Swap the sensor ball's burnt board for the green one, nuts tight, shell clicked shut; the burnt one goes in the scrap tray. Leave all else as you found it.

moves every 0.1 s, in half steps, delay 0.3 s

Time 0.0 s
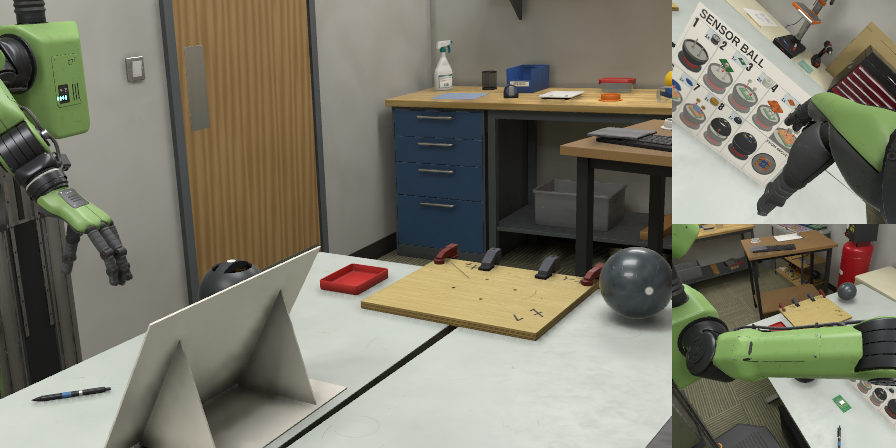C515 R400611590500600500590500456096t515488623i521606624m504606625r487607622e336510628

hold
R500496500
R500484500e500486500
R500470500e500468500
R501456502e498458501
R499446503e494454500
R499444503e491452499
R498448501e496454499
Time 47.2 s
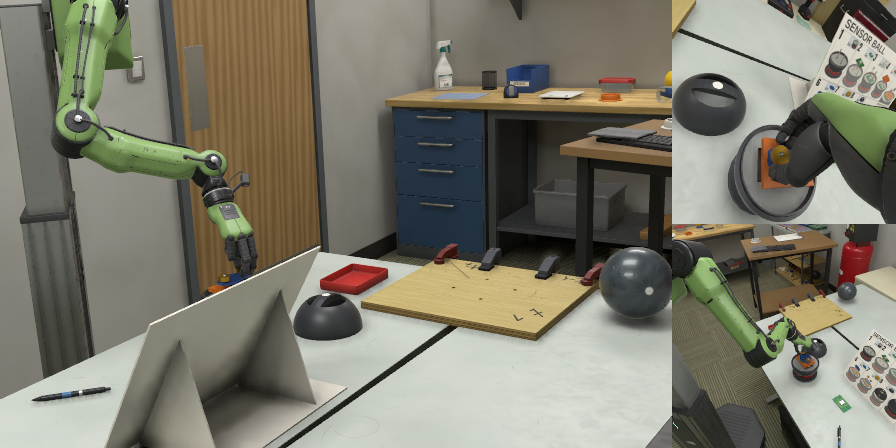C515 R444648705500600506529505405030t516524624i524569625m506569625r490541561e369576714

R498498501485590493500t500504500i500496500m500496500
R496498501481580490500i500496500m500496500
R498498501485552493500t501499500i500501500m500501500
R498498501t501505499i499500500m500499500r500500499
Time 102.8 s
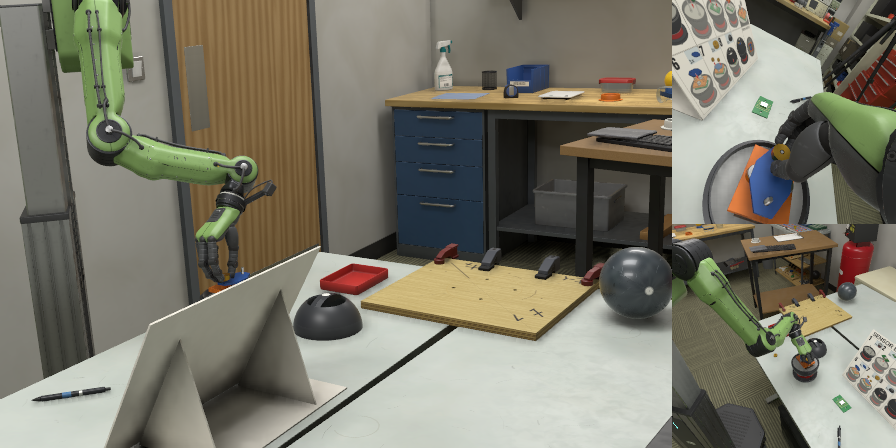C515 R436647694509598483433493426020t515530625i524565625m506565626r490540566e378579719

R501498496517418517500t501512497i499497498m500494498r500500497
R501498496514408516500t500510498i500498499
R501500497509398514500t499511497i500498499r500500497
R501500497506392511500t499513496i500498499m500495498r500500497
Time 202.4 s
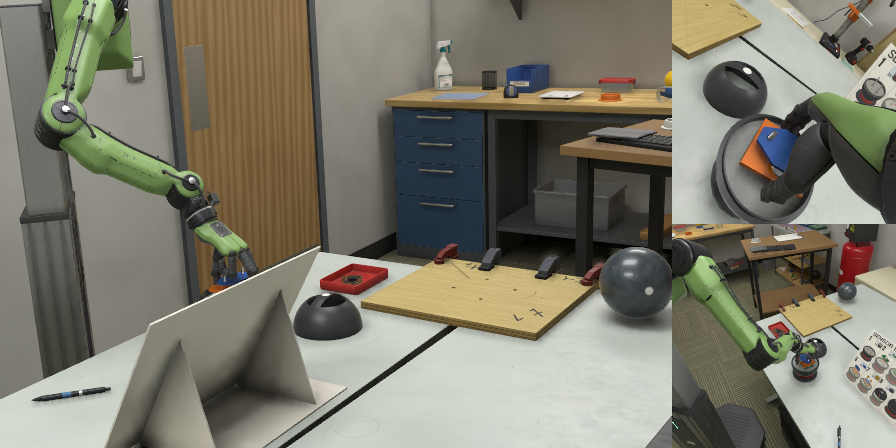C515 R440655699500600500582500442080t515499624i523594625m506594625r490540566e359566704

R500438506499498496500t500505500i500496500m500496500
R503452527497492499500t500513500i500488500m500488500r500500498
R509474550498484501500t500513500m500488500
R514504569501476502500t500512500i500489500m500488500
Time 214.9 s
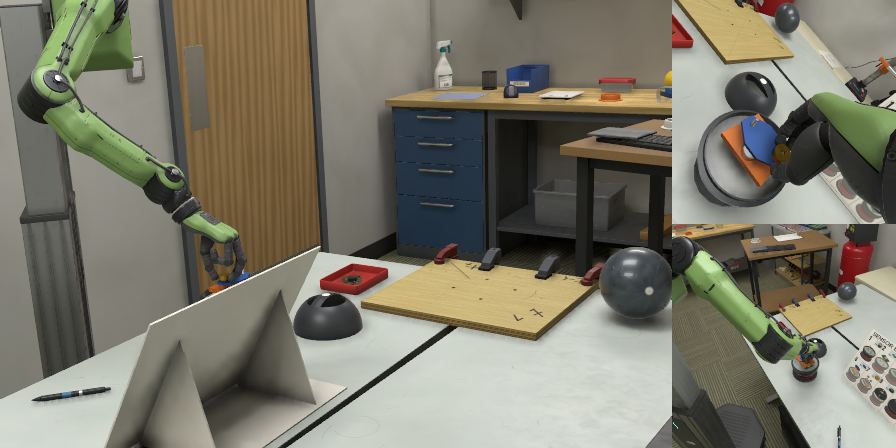C515 R436648694503600492599496486022t515527624i524564625m506566625r490540566e358550692

R501500497513526502500t501510497i499495498m500497498r500500497
R502500495529562505500t501511497m500495498
R504498494531586504500t501507498m500497499r500500497
R502498495527596503500t501507499r500500497
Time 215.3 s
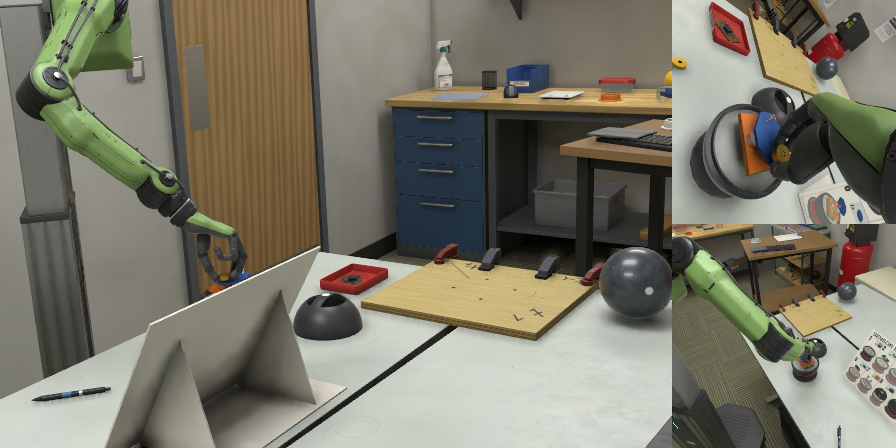C515 R436647694511597480597495525021t515528624i524564625m506565625r490540566e357549691

R503498497515604501500
R502498499507612502500t502509498i499494499m500497500r500501497
R500498500502616499500t502512497r500501497
R502498499499616498500t503512496i499494498m500497499
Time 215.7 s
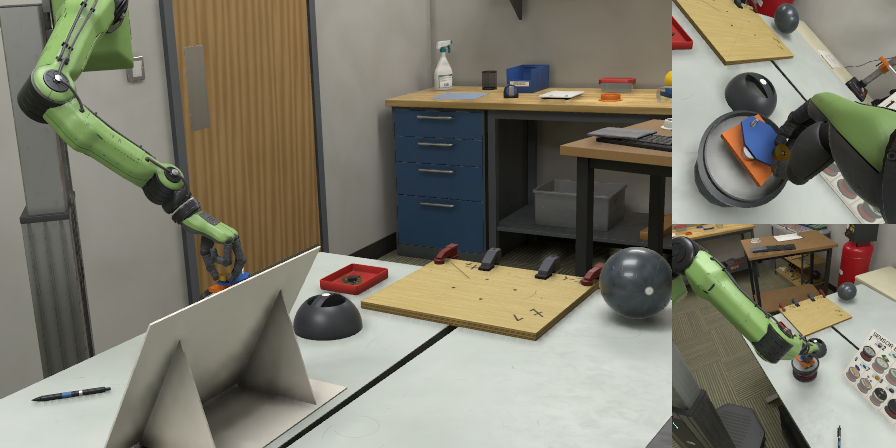C515 R436648694501600497595498469018t515530624i524563625m506563624r490540562e357551692

R502498499497616497500t503514497i498491498m500495499r500501497
R500500500496612495500t503514496
R498498501492606490500m500496499r500501498
R499498503489602487500
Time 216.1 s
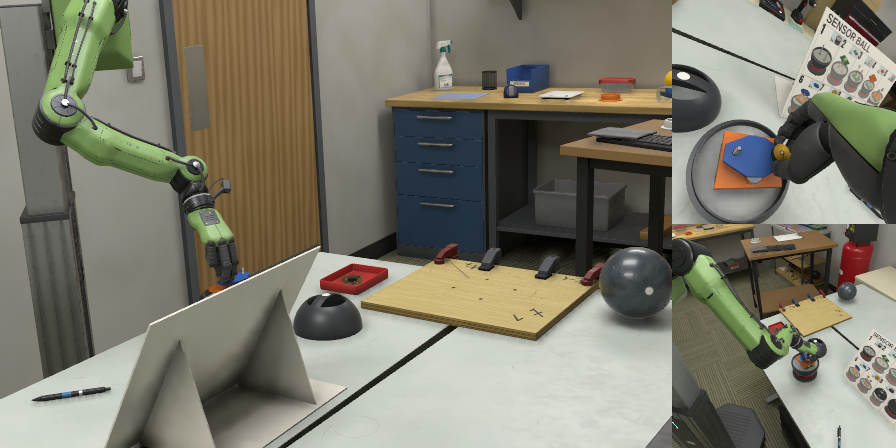C515 R436647694501600500540500408017t514530624i524563625m506562624r490541558e360565703

R499500503486592484500
R499500503484578484500t503510497i499494498m500497499
R499500503488550489500t501503499i500498499m500499499
R500500500494522496500t500499500i500501500m500501500
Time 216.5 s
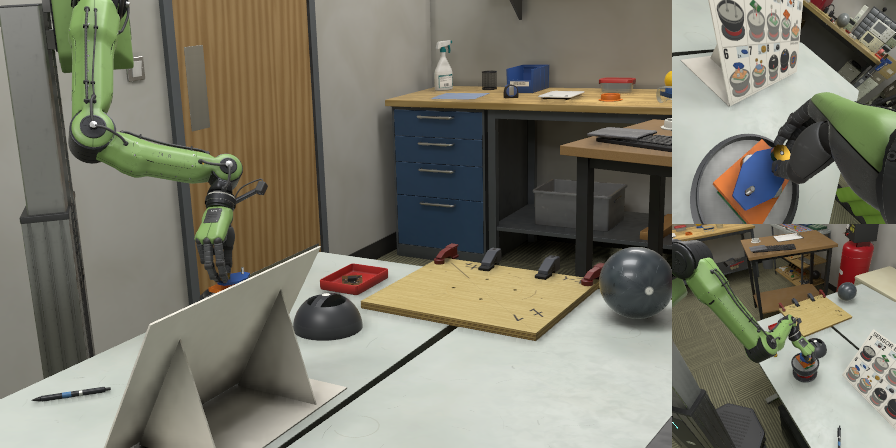C515 R436648694506600492462495408017t514530624i524562626m506562625r490543556e373576715

R499498498497506499500t500498500i500502500m500502500
Rt500496500i500503500m500503500
Rt501496500i500504500m500504500
Rt501495500i500505499m500505500r500498505
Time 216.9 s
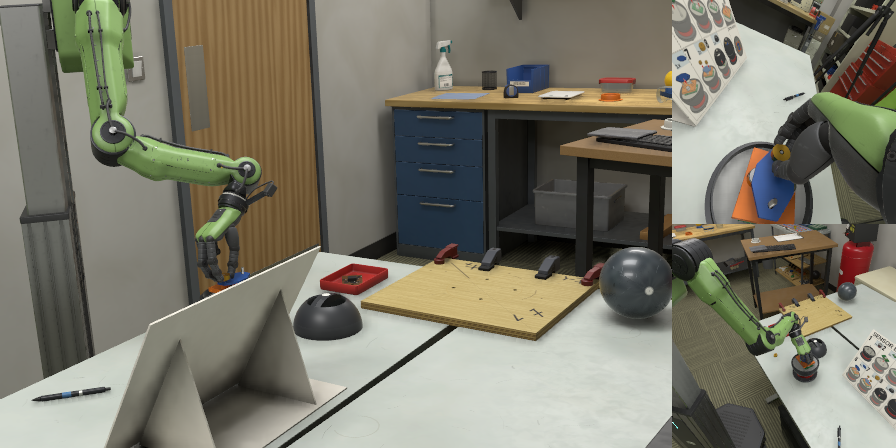C515 R436648694509598481429493430019t514530624i524564626m506563625r490543556e380579720

Rt501498501i500504500r500497506
R500500500506480504500r500498508
R501500497513448512500t501500500
R501500496516422516500r500500504
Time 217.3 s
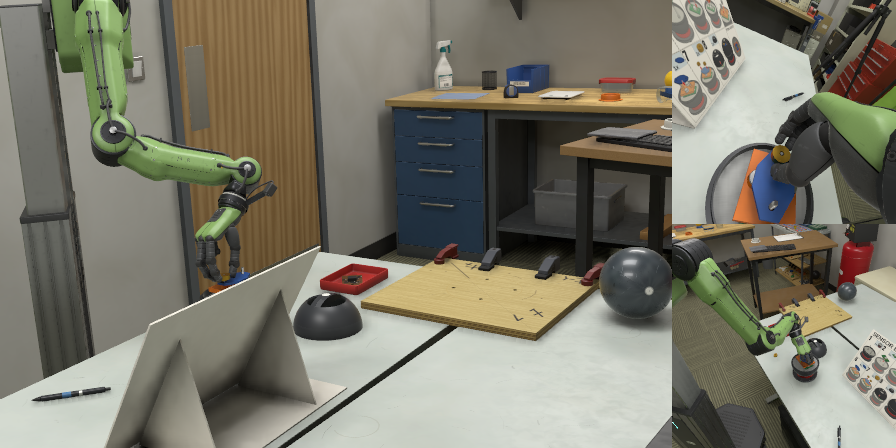C515 R436647694509598480429493430028t514525624i524568626m506567625r490542557e380579720

R501500496514408516500i500499500
R501500497512400515500
R502500499508392512500
R503500501505386507500
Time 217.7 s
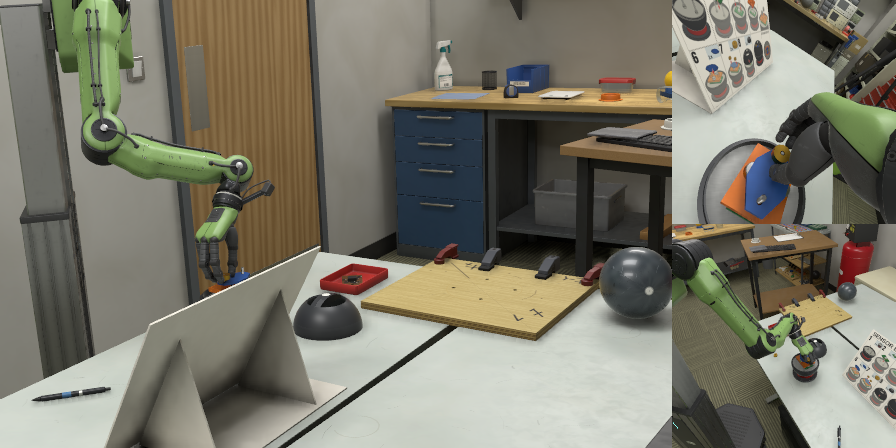C515 R436647694506600492464495407031t515524624i524570626m506569625r490540565e371575713

R501500502503384503500
R501500502500384500500
R499500503499386498500i500497499
R499500503493390498500t500504500i500493499m500496500
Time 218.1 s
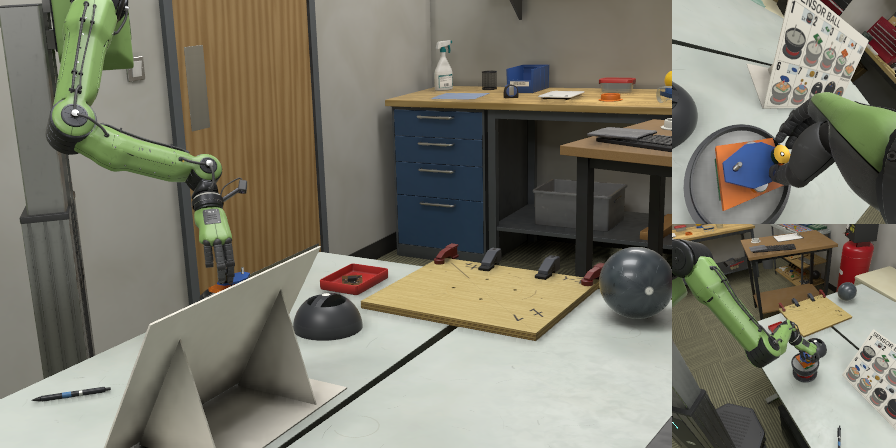C515 R436647694500600499543499410031t515524624i524570626m506569625r490540566e359563701

R499500503485396499500
R499500503475406496500t500504500m500496500
R498500505471416495500t500504500i500498500m500496500
R497500503475438494500m500496500
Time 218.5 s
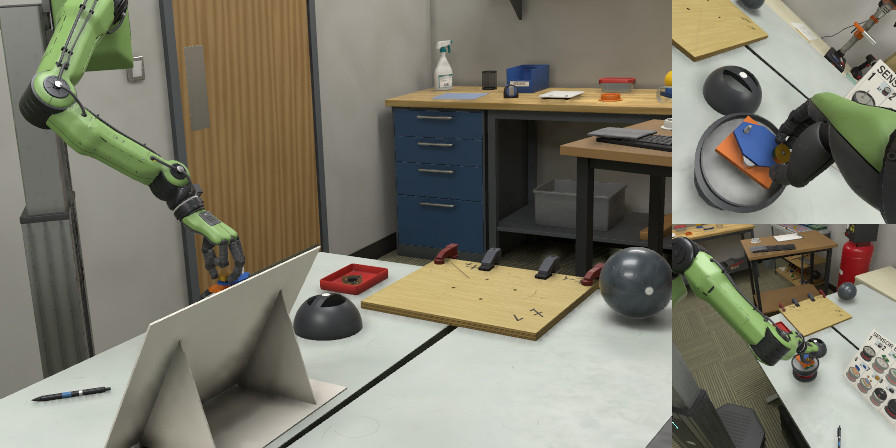C515 R436648694501600497592498462028t515524624i524566625m506569625r490540566e357552693

R498500501486468496500t500503499i499499500m500499500
R500500500504510501500t500508498i499496499m500498499r500501498
R503500497523550505500t501513496i498494498m500496497r500500497
R505500496531578504500t501509497i499495498m500496498
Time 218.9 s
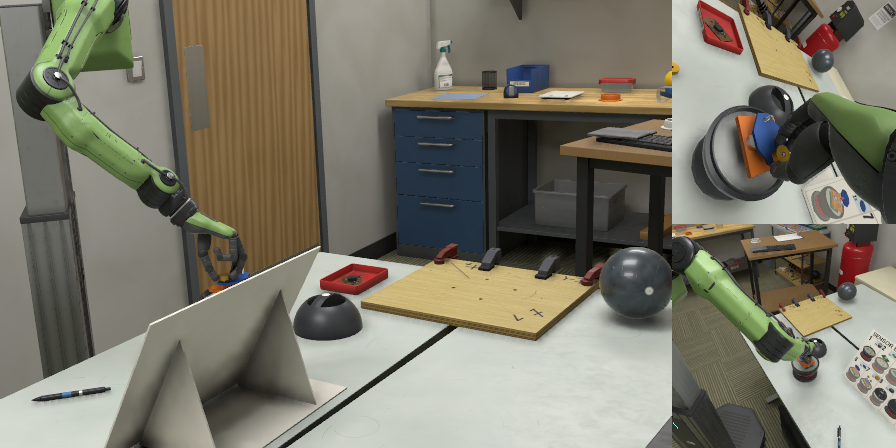C515 R436647694510598481597494522020t515528624i524563625m506564625r490540566e357549691

R502498495529592503500t501508498i499494499r500500497
R503498497520602502500r500500497
R501498497511608500500t502510498m500496499
R499498498504612501500t502512497i499494498r500501497
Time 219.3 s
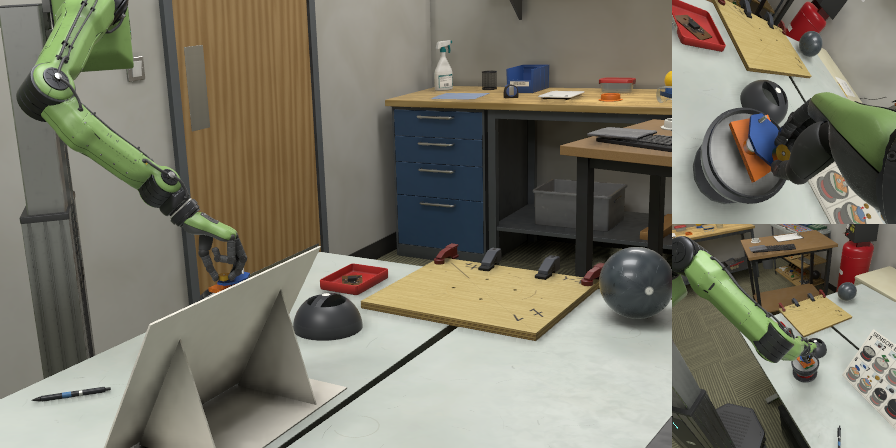C515 R436648694503600493599496485018t515530624i524562625m506563624r490540563e358551692

R500500500500616500500t502513497i499493498m500495499
R500498500497616499500r500501497
R498498501497616497500
R498498501493610492500r500501498
